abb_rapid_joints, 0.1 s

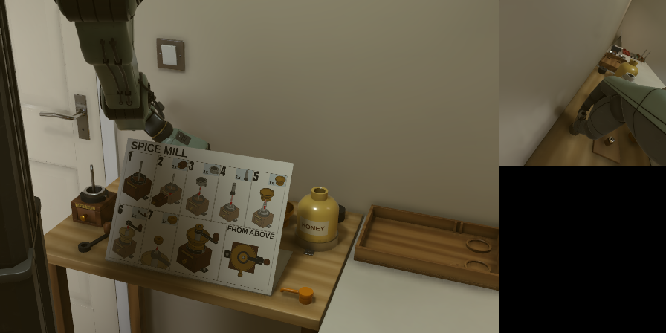R joints -82 41 30 -45 -76 130, 325 614 69, 19 25 -95, 88 -47 5, 4, tips 20 39 149, 22 73 150, 8 52 87, -13 49 77. Torso joints 837. Base. Camera 75 -983 848, 22 88 -43, 97 -24 2
MoveAbsJ [-82.0,41.0,30.0,-45.2,-75.9,129.5], vmax, fine, tool0;
g_MoveTo 4.3;
Set_thumb [19.8,39.0,148.9];
Set_index [21.6,72.7,150.5];
Set_middle [7.6,52.2,87.4];
Set_ring [-13.5,48.6,77.5];
Set_torso [837.0];
Set_base [0.0,0.0,0.0];

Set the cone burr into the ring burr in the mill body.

MoveAbsJ [-82.2,39.6,34.7,-44.7,-78.4,127.3], vmax, fine, tool0;
g_MoveTo 0.0;
Set_thumb [21.8,58.0,142.9];
Set_index [24.6,53.8,144.5];
Set_middle [7.6,52.2,83.4];
Set_ring [-13.5,48.6,73.5];
